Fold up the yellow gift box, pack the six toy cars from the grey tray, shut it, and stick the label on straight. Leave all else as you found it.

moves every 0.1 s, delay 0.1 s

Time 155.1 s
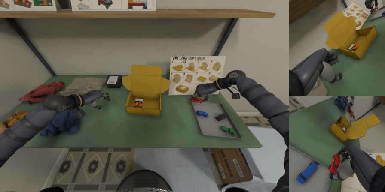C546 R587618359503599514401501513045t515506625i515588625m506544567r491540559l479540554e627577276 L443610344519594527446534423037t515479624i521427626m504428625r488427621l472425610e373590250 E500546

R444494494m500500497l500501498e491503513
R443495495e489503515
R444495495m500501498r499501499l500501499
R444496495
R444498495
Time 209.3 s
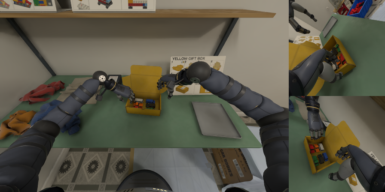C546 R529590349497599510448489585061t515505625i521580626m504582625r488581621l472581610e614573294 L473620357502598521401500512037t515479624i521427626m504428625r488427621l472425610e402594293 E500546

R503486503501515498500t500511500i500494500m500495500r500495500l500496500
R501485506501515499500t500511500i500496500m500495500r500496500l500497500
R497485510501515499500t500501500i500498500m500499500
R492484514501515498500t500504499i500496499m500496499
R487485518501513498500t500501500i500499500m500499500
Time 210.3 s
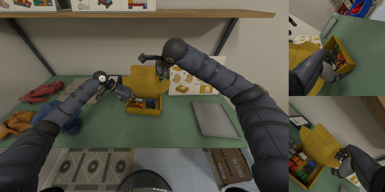C546 R521574363507599513492488599033t515522624i521570625m504571625r488572621l472574609e593562311 L473620357502598521401500512037t515479624i521427626m504428625r488427621l472425610e402594293 E500546

R483488521501510499500
R483489521501509500500
R483491522501508500500
R484495524501506500500
R485500525501504499500e476490505 Le500500500
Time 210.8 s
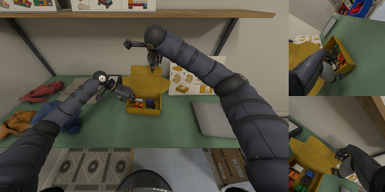C546 R512567375510599512509487599034t515522624i521571625m504572625r488572621l472574609e577555317 L473620357502598521401500512037t515479624i521427626m504428625r488427621l472425610e402594293 E500546

R486505526e479494503
R487508526501501500500e481497502
R489509524
R494506515
Rm500499500
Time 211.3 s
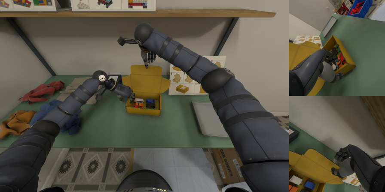C546 R506569388511599512512487598034t515522624i521571625m504572625r488572621l472574609e565551319 L473619357502598521401500512037t515479624i521427626m504428625r488427621l472425610e402594293 E500546

R500502500
hold
R500503500 L500503500
R500511499 L500511500
R500519498 L500520500
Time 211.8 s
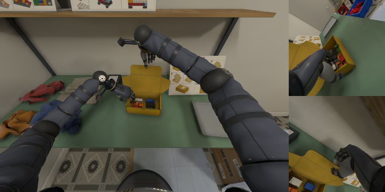C546 R505570389511599513511486598034t515522624i521571625m504571625r488572621l472574609e564551319 L473620357503598521401500512037t515479624i521427626m504428625r488427621l472425610e402594293 E500546

R500524497 L500524500
R500523497t500504500i500496500m500496500r500496500l500496500 L500523501t500497501i500505500m500504500r500504500l500503500
R500514498t500505500i500495500m500495500r500495500 L500514500t500496501m500505500l500504500
R500505499t500505500i500495500m500495500l500495500 L500506500i500506500m500505500r500504500
R500501500t500504500i500495500m500495500r500495500l500495500 Lt500495500i500506500m500505500r500504500l500504500
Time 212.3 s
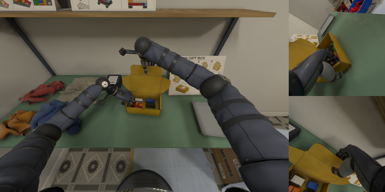C546 R505580387511599513511486598026t515526624i521568625m504567625r488568621l472570609e566558319 L473629357502598521401500512030t515476625i521432626m504432625r488430621l472428610e403598291 E500546

Rt500504500i500495500m500495500r500495500l500495500 Lt500494500i500506500m500505500r500504500l501505500
R500501500t500504500i500495500m500495500r500495500l500494500 Lt500494500i500506500m500505500r500504500l501506499
Rt500504500i500495500m500495500r500495500l500494500 Lt500495500i500506500m500505500r500504500l500506499
Rt500504500i500495500m500495500r500495500l500494500 Lt500495500i500506500m500505500r500504500l500505500
Rt499504500i500495500m500495500r500495500l500494500 Lt500495500i500506500m500505500r500504500l500504500
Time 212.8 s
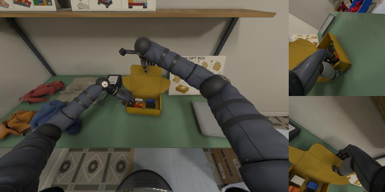C546 R505580387511599512511486598013t516532624i521560626m504560625r488560622l472562610e566558319 L473629357502598521401500512014t515469625i521441626m504439625r488436621l472436609e403598291 E500546

Rt499505500i500494500m500495500r500495500l501494500 Lt500494500i500506500m500505500r500504500l500505500
Rt500505500i500494500m500495500r500495500l501494500 Lt500494500i500502500m500505500r500504500l500505500
Rt500505500i500494500m500495500r500495500 Lt500499499i500501499m500505500r500504500l500505500
Rt501506498i499496499m500499499r500494500l500498499 Lt501485495i499510496m500503498r500510500l500508500
Rt502520492i499491495m500496497l501497499 Lt503472488i499517493m500506496
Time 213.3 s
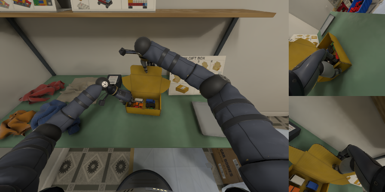C546 R505579387511599513511486598001t515536625i521552626m504552626r488553622l472555610e566558319 L473629357502598521401500512006t515466625i521444626m504444626r488444622l472444609e403598291 E500546

Rt504532484i499486492m500493495r500495498 Lt505462480i498522490m501509494r501507498
Rt505535482i499484492r501494497 Li498520491r501507497l501502499
R500500499501500500500m501492496r501493497l501497499 Lm501508496l501503499
R500499496508500500500 L500501499t505463481r501506497
R500497492514501499500i500483492r501493497
